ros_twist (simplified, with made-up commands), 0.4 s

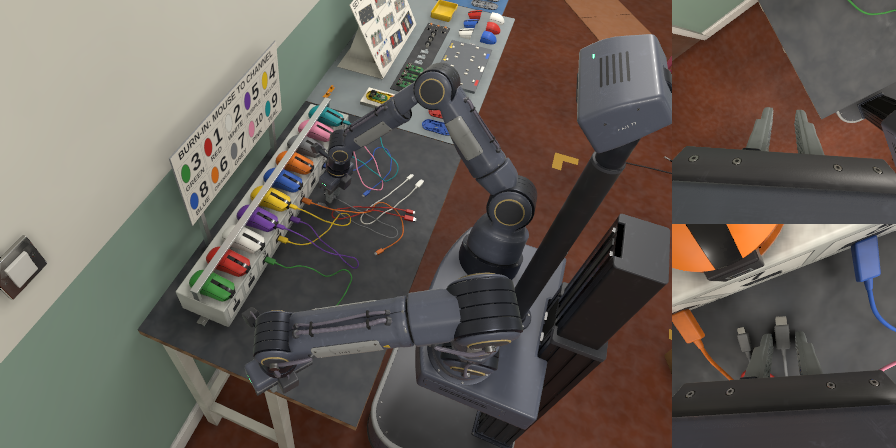R 552 -227 13, 11 -3 -99, -24 -97 0, 26. L 376 425 237, 7 -5 -100, -57 -82 0, 25. Base. Camera 156 714 1187, 23 -57 -79, -92 -40 2

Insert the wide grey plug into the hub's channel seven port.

right_twist: {linear: {x: 0.000, y: 0.000, z: 0.000}, angular: {x: 0.00, y: 0.00, z: 0.00}}
right_gripper: {position: 0.000}
left_twist: {linear: {x: 0.000, y: 0.000, z: 0.000}, angular: {x: 0.00, y: 0.00, z: 0.00}}
left_gripper: {position: 0.025}
cmd_vel: {linear: {x: 0.000, y: 0.000}, angular: {z: 0.000}}
